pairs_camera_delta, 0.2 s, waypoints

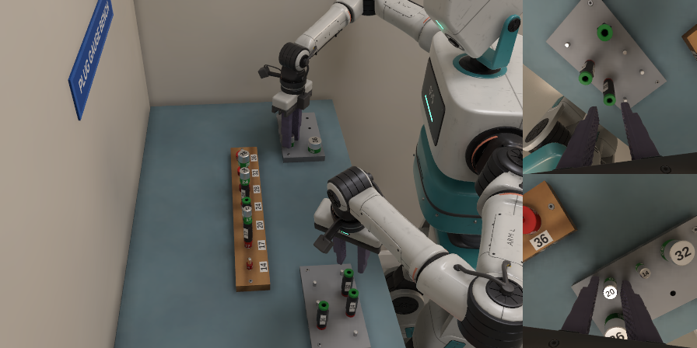R 83 -98 1590, 0 76 65, 57 -53 63, 33. L 184 177 1150, 14 59 79, -86 -33 39, 34. Base. Camera 991, 0 -76 -65

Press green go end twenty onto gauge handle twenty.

R: position x=+1 y=+0 z=+0 grip=-24
